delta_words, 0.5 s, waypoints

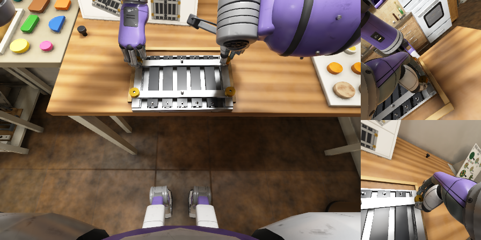R 136 385 346, 0 100 0, 53 0 85, 18, tips 16 31 124, 24 64 125, 6 64 125, -11 43 56. L -127 384 343, 1 100 -1, 12 1 99, 19, tips 15 -28 124, 23 -63 125, 6 -61 125, -10 -43 56. Base. Head 0 69. Camera 434, 0 93 36, 100 0 0

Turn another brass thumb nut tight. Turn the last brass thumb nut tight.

R right 0 ccw 6 open 6t500496500i500503500m500503500r500500500 L left 1 ccw 6 open 6t500503500i500496500m500497500r500500500 B500500500
